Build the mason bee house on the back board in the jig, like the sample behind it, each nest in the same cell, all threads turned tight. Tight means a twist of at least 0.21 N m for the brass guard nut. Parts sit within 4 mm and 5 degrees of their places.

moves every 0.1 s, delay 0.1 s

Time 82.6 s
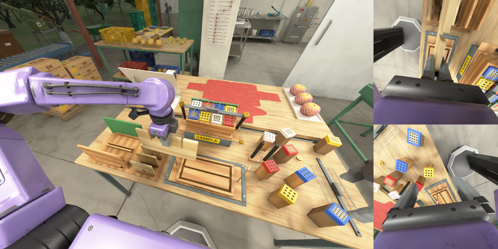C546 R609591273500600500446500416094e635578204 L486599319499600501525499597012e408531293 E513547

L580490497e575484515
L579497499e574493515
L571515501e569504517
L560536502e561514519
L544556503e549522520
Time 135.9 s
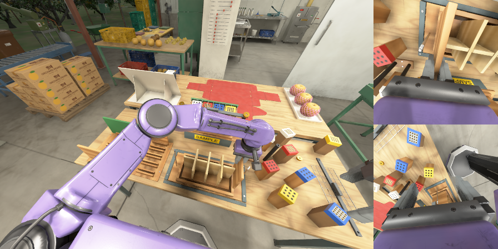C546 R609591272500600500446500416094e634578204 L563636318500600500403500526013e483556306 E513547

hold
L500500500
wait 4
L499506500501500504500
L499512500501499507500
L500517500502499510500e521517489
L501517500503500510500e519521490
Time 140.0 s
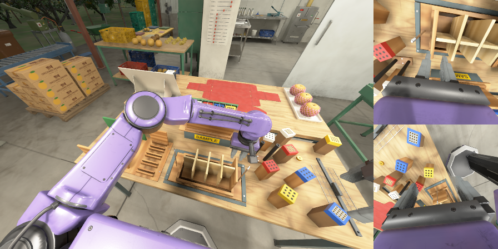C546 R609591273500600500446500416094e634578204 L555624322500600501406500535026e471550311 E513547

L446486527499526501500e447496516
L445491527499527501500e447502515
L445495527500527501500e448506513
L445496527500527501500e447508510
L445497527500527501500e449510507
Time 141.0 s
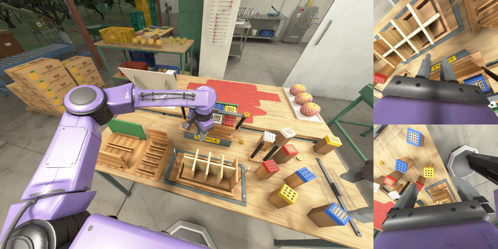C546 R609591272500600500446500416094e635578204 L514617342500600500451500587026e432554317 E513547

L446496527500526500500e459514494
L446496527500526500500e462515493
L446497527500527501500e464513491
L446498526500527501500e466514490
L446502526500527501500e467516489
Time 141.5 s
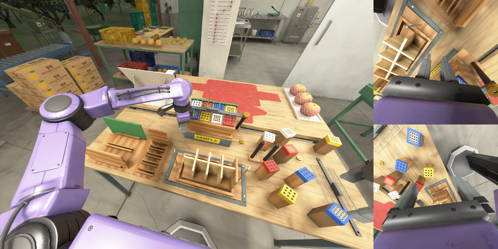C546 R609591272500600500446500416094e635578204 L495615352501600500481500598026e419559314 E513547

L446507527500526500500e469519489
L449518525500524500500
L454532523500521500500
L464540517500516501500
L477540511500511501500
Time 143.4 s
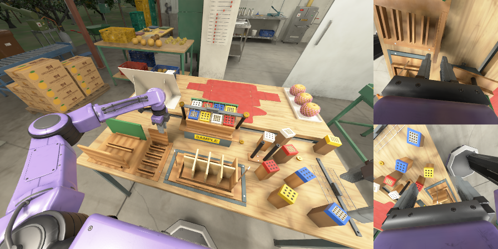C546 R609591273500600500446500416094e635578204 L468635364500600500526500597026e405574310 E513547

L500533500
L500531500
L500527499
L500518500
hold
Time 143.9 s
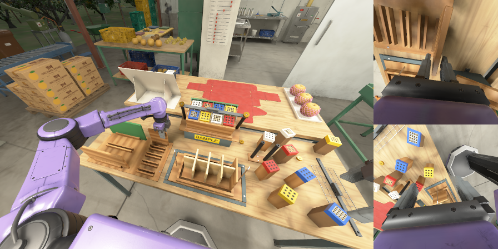C546 R609591273500600500446500416094e635578204 L468647364500600499525501597026e406578310 E513547

hold
hold
hold
L500500499501500499473
hold
hold
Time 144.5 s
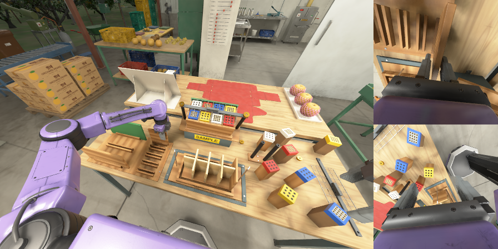C546 R609591273500600500446500416094e635578204 L468649364500600500526500597018e406578310 E513547

L500500500500500500500
hold
hold
hold
L500491500
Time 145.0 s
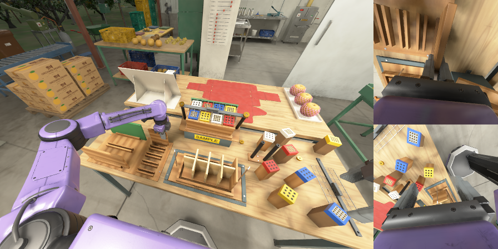C546 R609591273500600500446500416094e634578204 L468649364500600500526500597013e406578310 E513547

L500482500e498496499
L500468500e497490499
L501459499500498500500e497486498
L503452496500494500500e497481498
L507450493500489500500
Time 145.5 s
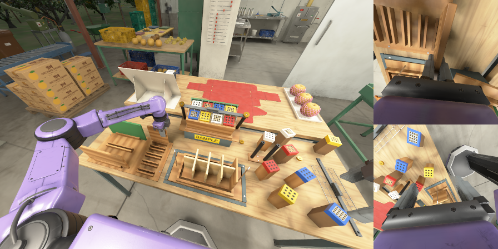C546 R609591272500600500446500416094e635578204 L468641364500600500525499597013e405576309 E513547

L511455489500483500500
L514462486499479500500
L516469484499476500500
L517472484499475501500
L517473484500474500500e506483501
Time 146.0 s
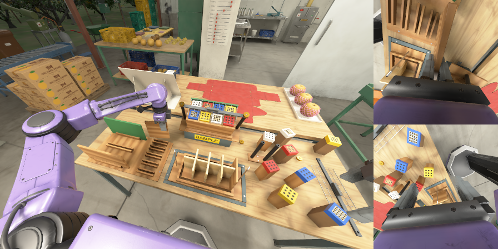C546 R609592273500600500446500416094e635578204 L473624360500600500501500600013e406566309 E513547

L517473483500474500500
L517472483500474500500
L517472483500475500500
L516473483499475500500
L516473483499474500500
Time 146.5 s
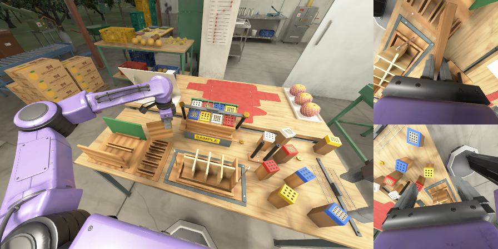C546 R609591273500600500446500416094e635578204 L480613353500600501466499594013e408558309 E513547

L517473483500474500500e510479499
L517473484500474500500
L517473484500474500500
L517473483499474500500
L516473483499474500500
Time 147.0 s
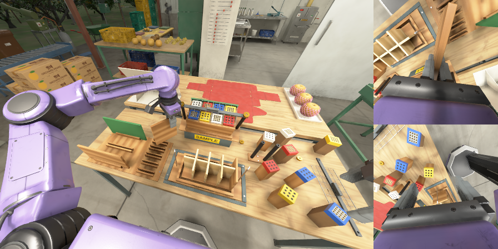C546 R609591273500600500446500416094e635578204 L486604348500600501439500579013e411551309 E513547

L517473483500475500500
L516476484500475500500e512479495
L516482484500475500500
L516498484500475500500
L515515485499476500500
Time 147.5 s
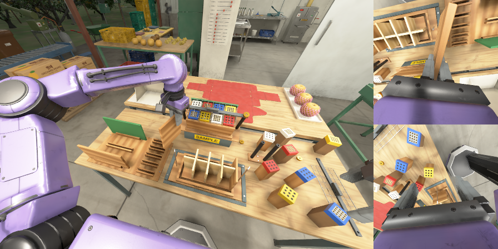C546 R609591273500600500446500416094e635578204 L493593341500600500414500551013e416541306 E513547

L513537487500480500500
L510554490500484500500e506514510
L507566492500490500500e504524514
L505571495500494500500e504529516
L503569497e504529515
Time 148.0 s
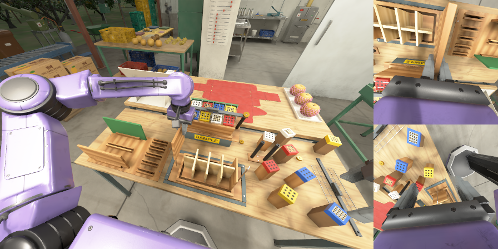C546 R609591273500600500446500416094e634578204 L497610336499600500404499529013e419545310 E513547

L502564498500497499500e504527513
L501551498e503521509
L500539499e503517507
L499528499500499500500e502513505
L499521500
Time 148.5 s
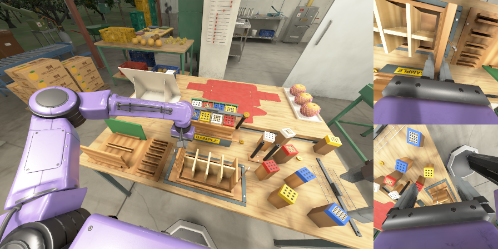C546 R609591272500600500446500416094e635578204 L498631336500600500403500526013e420553313 E513547

L499514500
hold
hold
hold
hold
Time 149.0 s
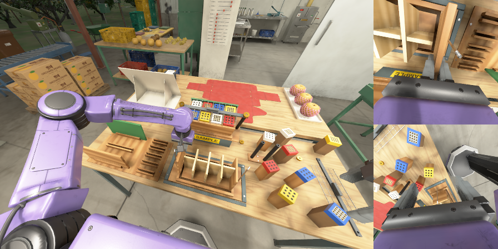C546 R609592272500600500446500416094e634578204 L498636336500600500403500525013e421556314 E513547

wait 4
L500505499499500497500
L500510499498500494500
L500515499497500491500
L499516500497500490500
L499514500498500492500
L500511500
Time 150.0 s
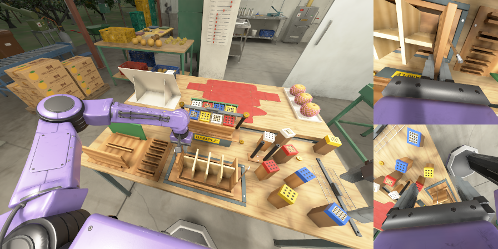C546 R609592272500600500446500416094e635578204 L498641335509600497404509525013e416560314 E513547

L500506500
L499503500
L498501500500500501500
L497501500501500502500
L500503500501500504500
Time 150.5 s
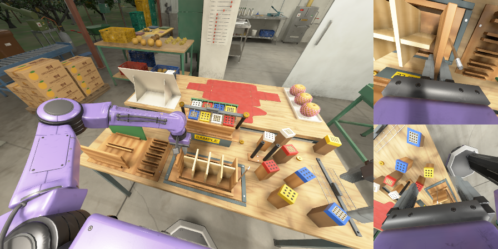C546 R609592273500600500446500416094e634578204 L497643336511599497404512525013e415561314 E513547

L503506499502500507500e516499506
L505510499502500508500
L505513499502500508500
L505511499502500507500
L503509499
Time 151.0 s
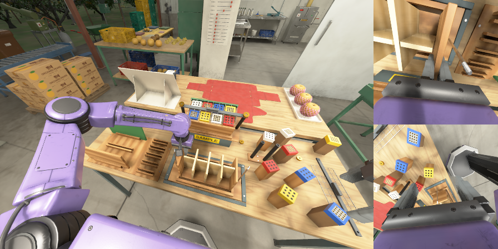C546 R609592273500600500446500416094e634578204 L499645335504600499403504525013e420561316 E513547

L502506499501500503500
hold
hold
hold
L500501500500500500513
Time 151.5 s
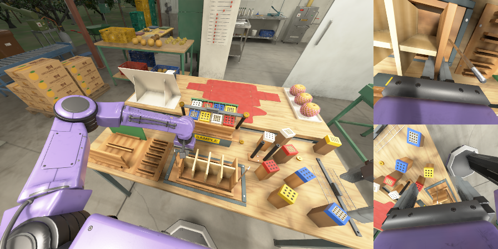C546 R609592273500600500446500416094e634578204 L500648335500600500403500525013e424561317 E513547

hold
hold
hold
L500498500
L500490500
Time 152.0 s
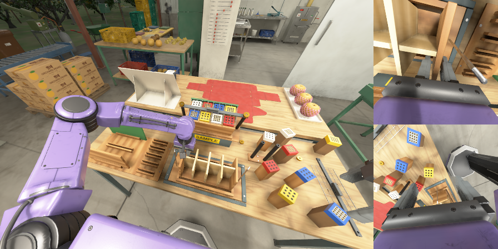C546 R609592273500600500446500416094e635578204 L500648335500600500403500525026e424561317 E513547

L500480500
L500467500e495486495
L499457499e493482493
L496447500500502500500e489477490
L491440500500504500500e485475487
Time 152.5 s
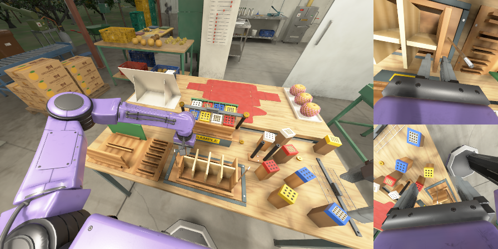C546 R609591273500600500446500416094e635578204 L500638335500600500403500525026e422555315 E513547

L477442500500509500500e473478482
L461449500500515500500e460488478
L446466500500521500500e449500474
L436482500500525501500e444511472
L432494500499526501500e443519469
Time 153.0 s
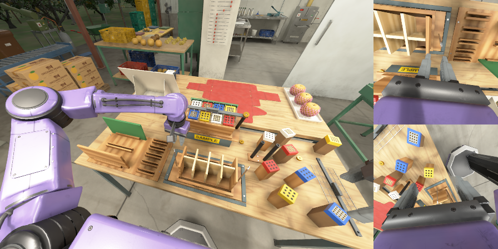C546 R609591273500600500446500416094e634578204 L490619335500600501407500538026e411550308 E513547

L430500500499527501500e446524466
L430503500499527501500e448527462
L430504500500527501500e451529458
L430504500500527501500
L430504500500527501500
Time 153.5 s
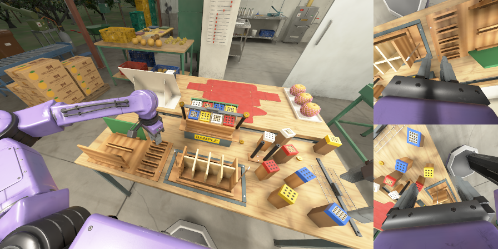C546 R609591272500600500446500416094e634578204 L464618335500600500426500567026e390559295 E513547

L429504500500527501500
L430504500500527501500
L430504500500527501500
L430504500500527501500
L429504500499527501500
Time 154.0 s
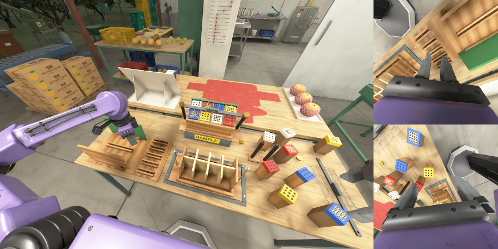C546 R609591273500600500446500416094e635578204 L438619335501600501455500589026e377570276 E513547

L429503500499527501500
L429503501500527501500
L430503501500527501500
L430504500500528501500
L430505500500527501500
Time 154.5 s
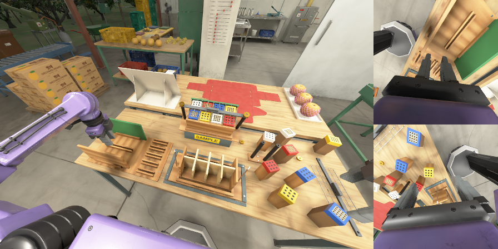C546 R609591273500600500446500416094e635578204 L411620335501600501489500599026e372580261 E513547

L434514500500525501500
L440523500500521501500
L457530500500516501500
L473531500500510501500
L488523500500506501500
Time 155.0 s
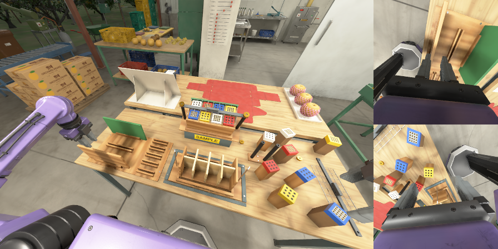C546 R609591273500600500446500416094e635578204 L386626335501600500522499597026e372587253 E513547

L495514500
hold
hold
hold
hold
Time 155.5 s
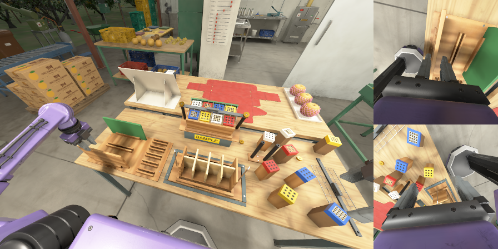C546 R609591273500600500446500416094e635578204 L384631335500600500526500597026e372588252 E513547

hold
L499506499
L499513498
L499523498
L499529499
L499533500
L500533500
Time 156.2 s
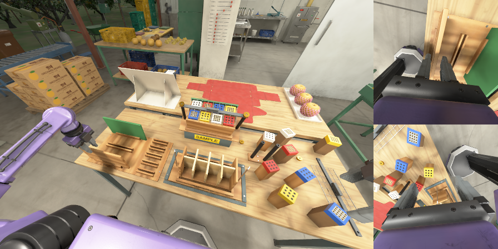C546 R609591273500600500446500416094e635578204 L383638335500600500526500597026e373589252 E513547

L500531500
L500526500
L500517500
L500509500
hold
